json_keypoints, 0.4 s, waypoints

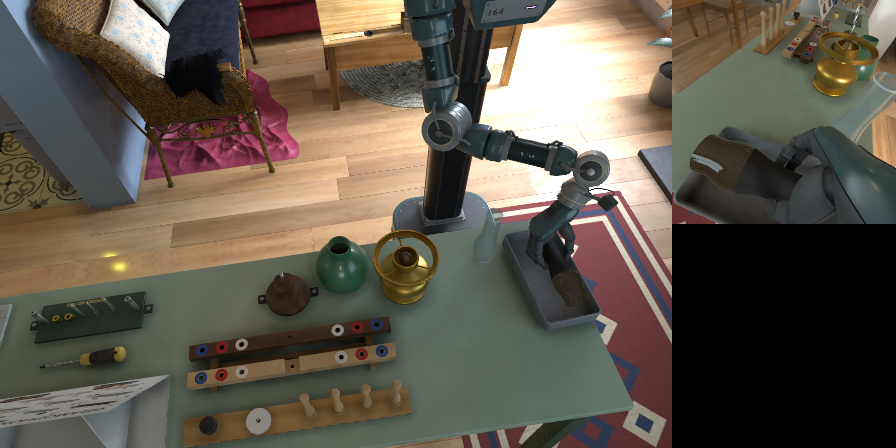R 511 58 80, 41 20 -89, 7 -98 -19, 34, tips 15 20 124, 24 70 125, 6 69 125, -10 43 55, -22 42 51. Base. Camera 1057 -425 1067, -59 0 -81, 10 99 -8
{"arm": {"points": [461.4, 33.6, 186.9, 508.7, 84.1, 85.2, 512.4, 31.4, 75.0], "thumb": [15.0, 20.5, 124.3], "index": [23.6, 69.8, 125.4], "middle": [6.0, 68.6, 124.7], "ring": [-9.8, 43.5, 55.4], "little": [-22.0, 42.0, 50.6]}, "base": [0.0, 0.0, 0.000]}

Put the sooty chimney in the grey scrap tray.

{"arm": {"points": [449.3, 40.4, 148.3, 499.8, 78.7, 44.4, 502.7, 39.7, 39.0], "thumb": [16.0, 37.7, 120.6], "index": [22.6, 60.1, 123.2], "middle": [6.0, 61.7, 122.2], "ring": [-9.9, 42.9, 55.6], "little": [-21.7, 42.0, 50.6]}, "base": [-0.4, -0.7, 0.000]}
